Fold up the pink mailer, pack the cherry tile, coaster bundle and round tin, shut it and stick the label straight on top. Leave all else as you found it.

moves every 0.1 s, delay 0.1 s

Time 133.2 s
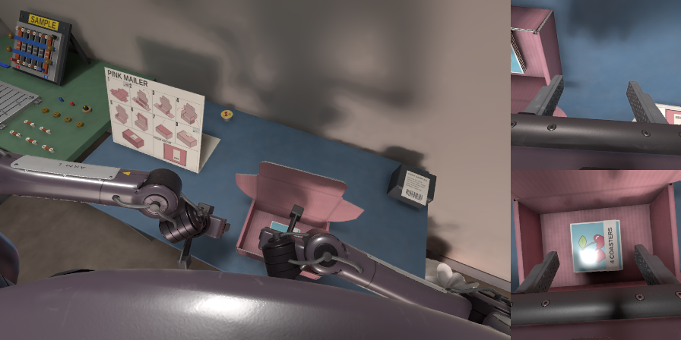C557 R521659298515588545595500468090e595610245 L470658308511594533405500531079e391563294 E507557

R500500499500500500496
hold
R500500499500500501496
B501502500
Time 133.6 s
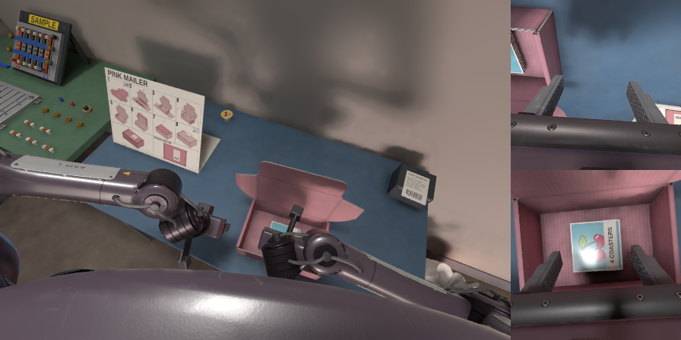C557 R521659298515588545595500469082e595610245 L470658308511594533405500531079e391563294 E507557

R501499499 B504507500
B508515500
B511523500
R497500501500500499500 B515530500
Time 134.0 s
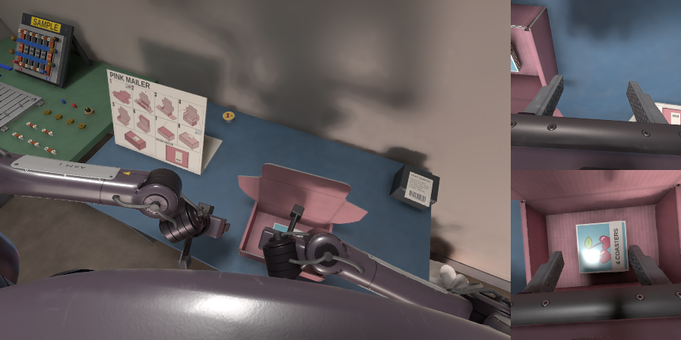C557 R520659299514588545595501469082e594610246 L469657308511594533405500531079e389563295 E507557

B519537500
B522543500
B524548500
B526552500
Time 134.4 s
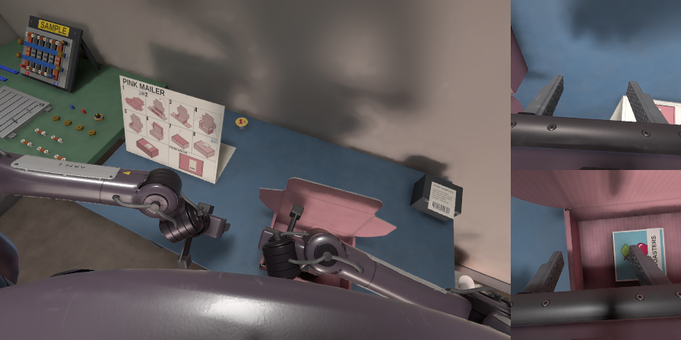C557 R520659298515588545595500469082e597610243 L469658308511594533405500531079e393563293 E507557

B528556500
B530558500
B531560501
B531561501
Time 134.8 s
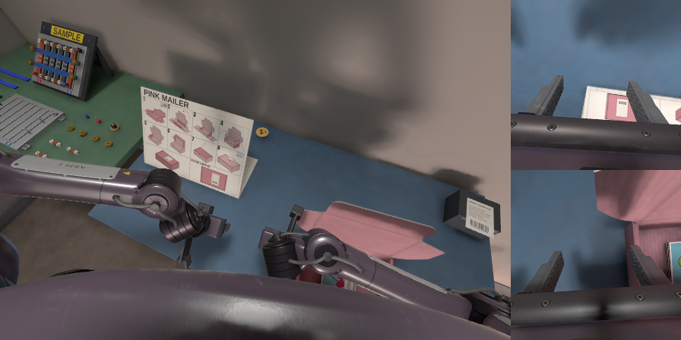C557 R521659298515588545595500469082e595610245 L470658308511594533405500531079e391563295 E507557

B530560500
B529558500
B528556500
B527553500
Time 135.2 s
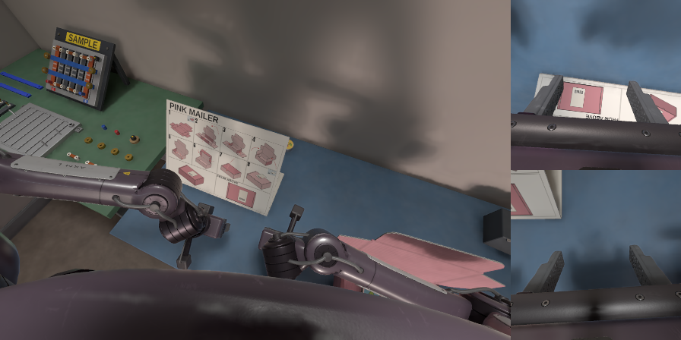C557 R521659298515588545595500468082e596610245 L470658307511594533405501531079e391563294 E507557

B525549500
B522544500
B519538500
B516531500
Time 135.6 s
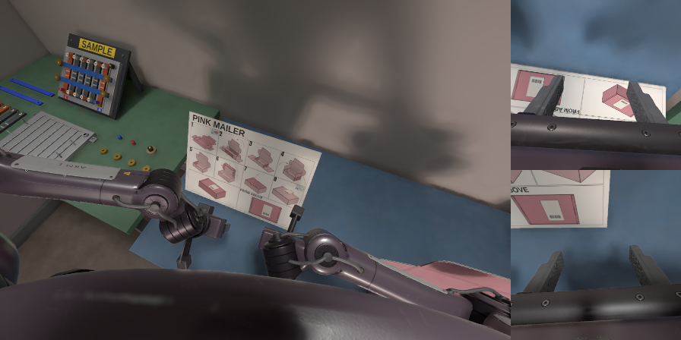C557 R521659298515588545595500468082e598610243 L470658307511594533405501531079e393563293 E507557

B512524500
B508517500
B505509500
hold
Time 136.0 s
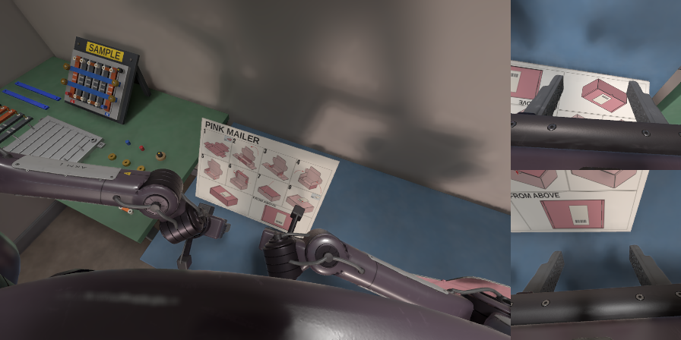C557 R521659298515588545595500468082e597610244 L470658307511594533405501531079e392563294 E507557

hold
hold
hold
hold
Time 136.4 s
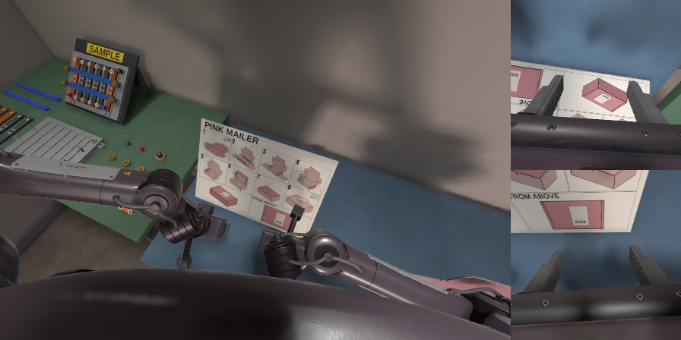C557 R520659298515588545595500469082e595610245 L469658308511594533405500531079e390563295 E507557

hold
hold
hold
hold
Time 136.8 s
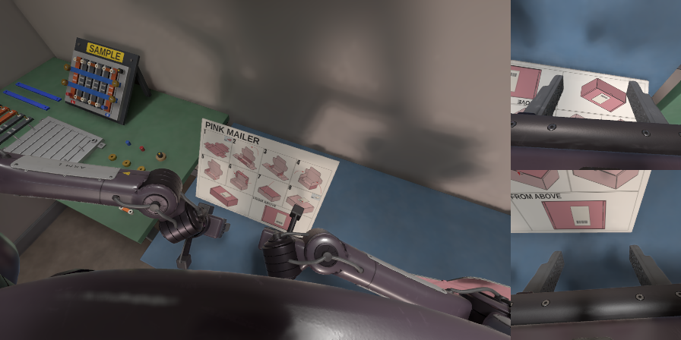C557 R521659298515588545595500468082e595610245 L470658308511594533405500531079e391563294 E507557

R521499500501497500500
R540498501501495500500
R548498501501494500500
R548499501501494500500
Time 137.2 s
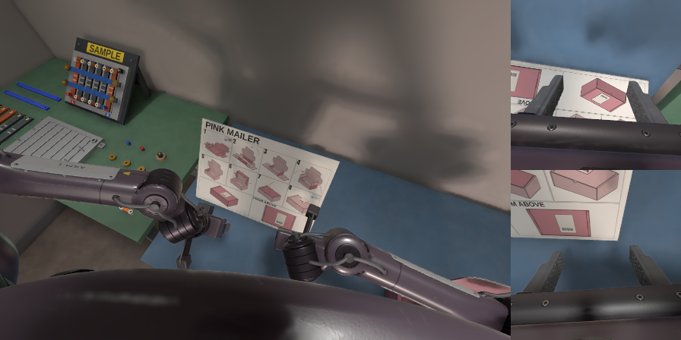C557 R537658299512587547597500476082e609599243 L470658308511594533405500531079e390563295 E507557

R546499502501494500500
R545499502501494500500
R546499506501494500500
R545500511501493500500
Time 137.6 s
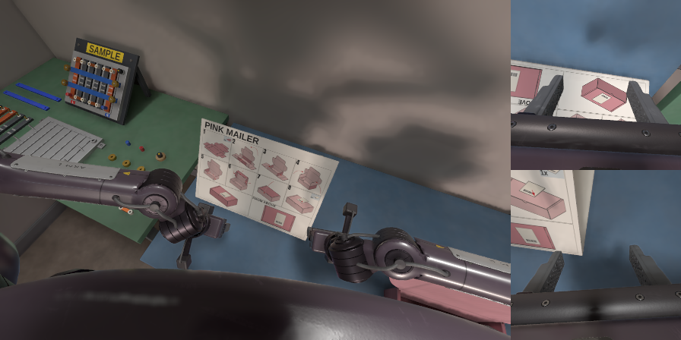C557 R557658301507587549599500485082e626573243 L469658308511594533405500531079e390563294 E507557

R540501518501493500500
R535501527501493500500
R527502535500493500500
R521503540500493500500
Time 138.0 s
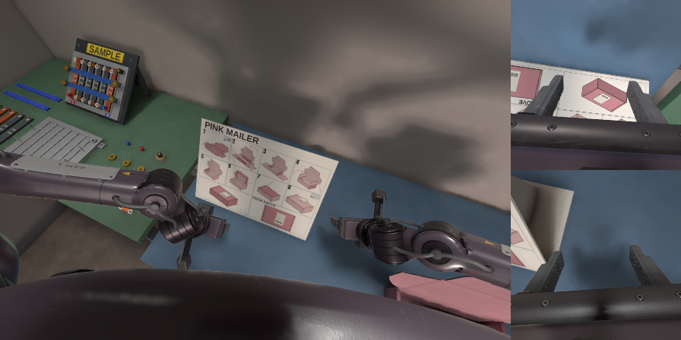C557 R570659313502586550600501495082e629564238 L469658308511594533405500531079e390563295 E507557

R516503542500493500500
R515503542500493499500e496505520
R515503543501494499500
R515503543501494500500
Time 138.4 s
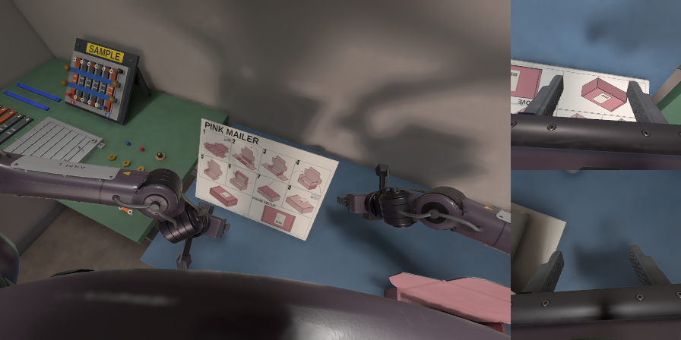C557 R579661335496586551600500507082e627566245 L469658308511594533405500531079e390563294 E507557

R514503542500493500500
R512503543500493500500
R505506543501494500500
R496508544501494500500e481512535
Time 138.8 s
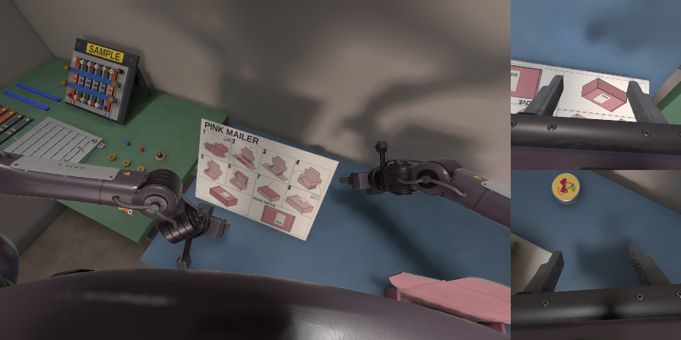C557 R583664354491586550599501517082e622571256 L469658307511594533405500531079e390563294 E507557

R482512540500495500500e476513539
R471515537501496500500
R465517533501496499500
R465516528500496499500
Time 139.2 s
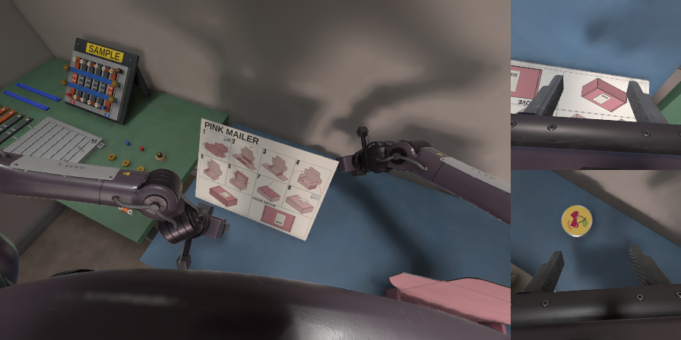C557 R570671371487586550597500524082e610578272 L469657307511594533405500531079e390563294 E507557

R478509516
R493502504
R500499498501500500500
hold
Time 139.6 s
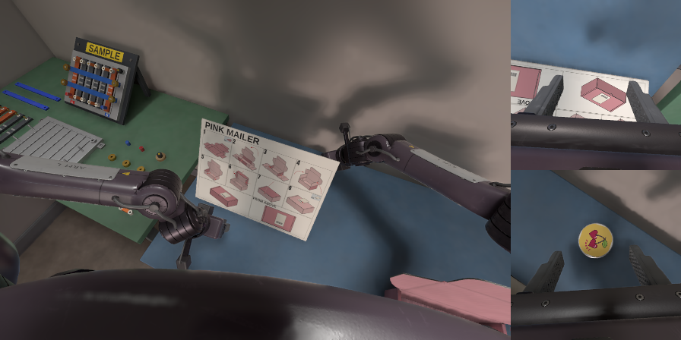C557 R567673374487586550597500525082e605580277 L469657307511594533405500531079e390563294 E507557

R501499498
hold
hold
hold
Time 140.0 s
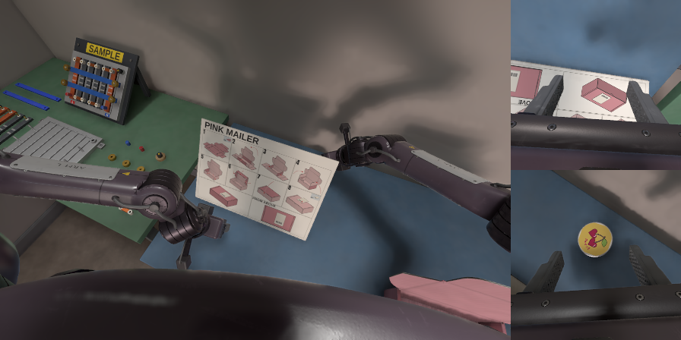C557 R567673374487586550597500525082e605580276 L469658307511594533405500531079e390563294 E507557

R499498500
hold
R500499499
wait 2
R497517513500499500496
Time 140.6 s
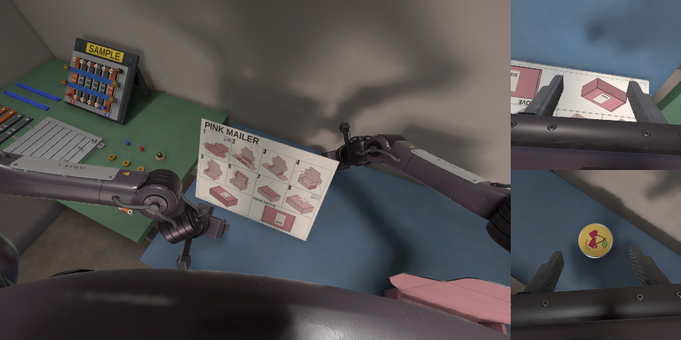C557 R567672374487586550597500525082e605580277 L469657307511594533405500531079e390563294 E507557

R494533526500498500500
R493529519
R497515506
R500510499
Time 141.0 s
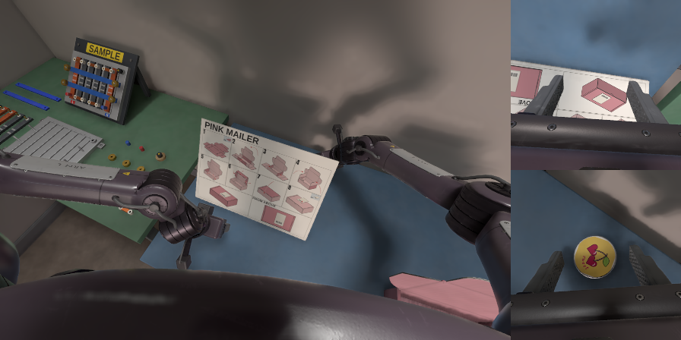C557 R565684381486586549596500527078e593585283 L470658307511594533405501531079e391563293 E507557

R501509497
R501505498
hold
hold
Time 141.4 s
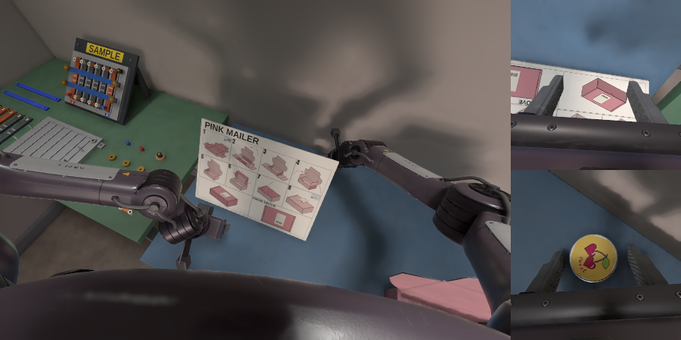C557 R565687381486586550596500527078e590587284 L469657307511594533405500531079e390563294 E507557

R499499499500500500496
hold
hold
R501499498500500500496
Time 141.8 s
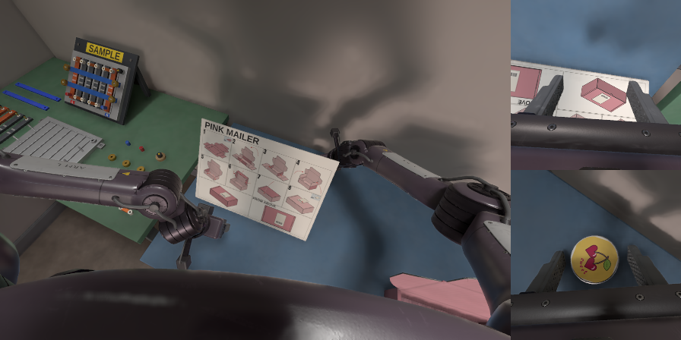C557 R565687381486586549596500527074e590587284 L469658307511594533405500531079e390563294 E507557

hold
R500499499500500500496
hold
R500498499501500500496
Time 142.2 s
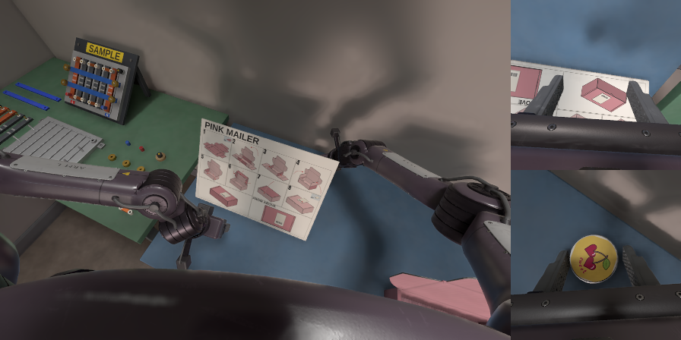C557 R565687381486586549596500527066e590587284 L469657307511594533405500531079e390563294 E507557

hold
R500499498500500500496
hold
R499499499500500500496
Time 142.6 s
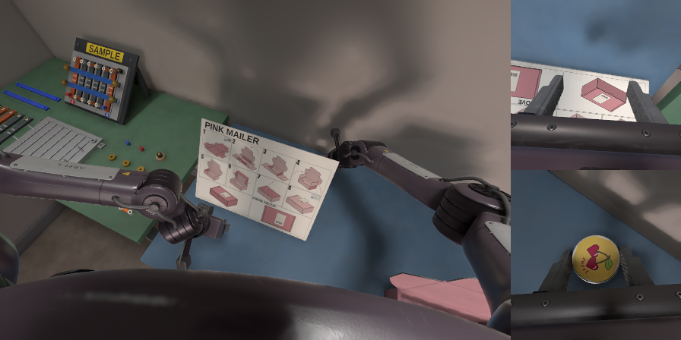C557 R565687381486586550596500527058e590587284 L469657307511594533405500531079e390563294 E507557

hold
hold
hold
R501499498500500500496
hold
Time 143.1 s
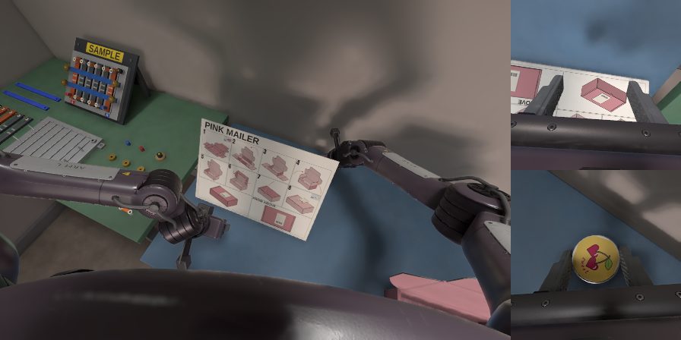C557 R565687381486586550596500527057e590587284 L469657307511594533405500531079e390563294 E507557

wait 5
R500499498
hold
hold
R500491498500501500500
R500480497500502500500e512490499
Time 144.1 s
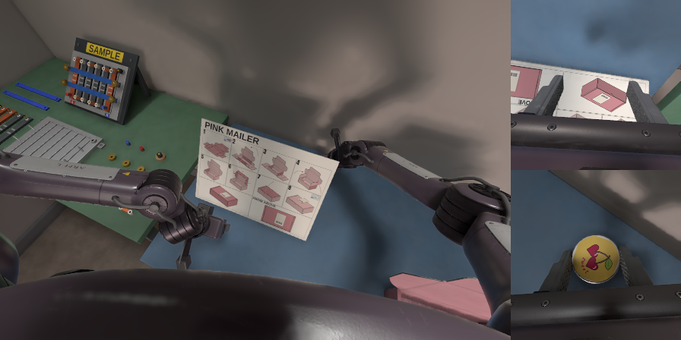C557 R565684381487586550597500526057e591586283 L469658307511594533405500531079e390563294 E507557

R505469488e527484492
R510464476500501500500e537482481
R520467469e539483474
R528474466500502501500e536484470
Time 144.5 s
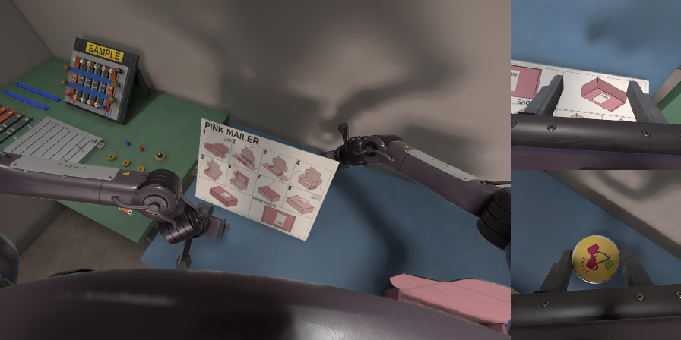C557 R570672372488586550597500524057e607579275 L469657307511594533405500531079e390563294 E507557

R532480466500503501500e531485470
R531483465500503500500
R523485460500504500500
R513487456500505500500
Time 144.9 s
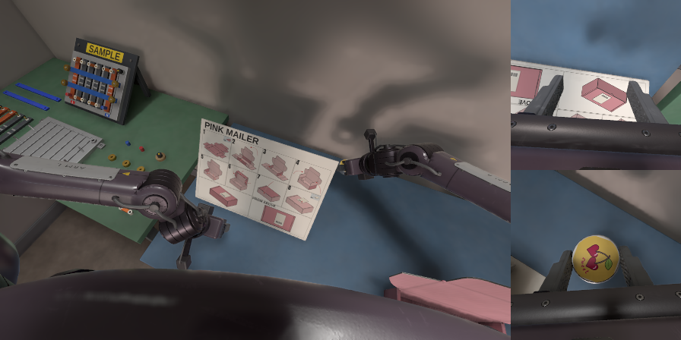C557 R582664356490585551598500519057e620572259 L469658307511594533405500531079e390563294 E507557

R500490453500506500500
R489493453500507500500
R484495453500508500500
R483496453500508500500
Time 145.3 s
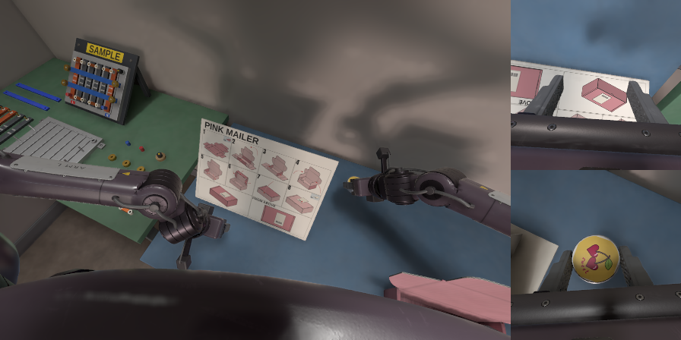C557 R579661336495585552600500508057e626567246 L469658307511594533405500531079e390563294 E507557

R483496453500507500500
R483496453499507500500
R482496454499507500500e504493488
R479496455500506500500e501496491
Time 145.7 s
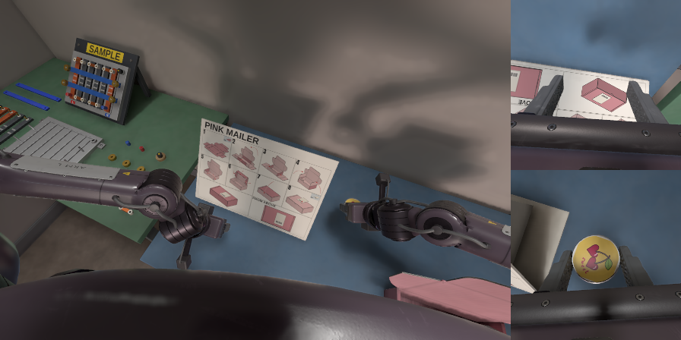C557 R572659315501586551600500497057e629564238 L469658308511594533405500531079e390563294 E507557

R473496459501505500500e500502495
R468498463500505500500e496512502
R461499470e493521510
R456500476500502500500e489528519
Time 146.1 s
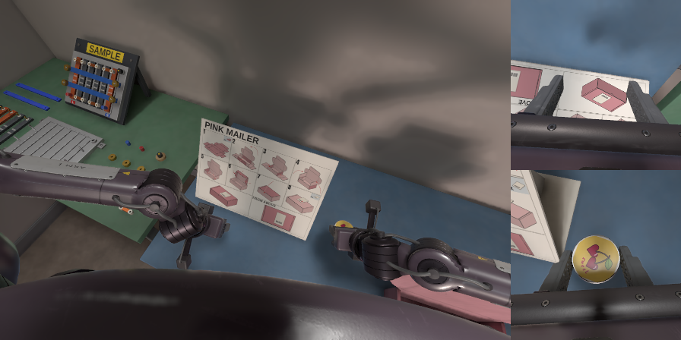C557 R555658298505586551599500490057e628568239 L469658308511594533405500531079e390563295 E507557

R453500482
R451501485
R452501486
R456500487
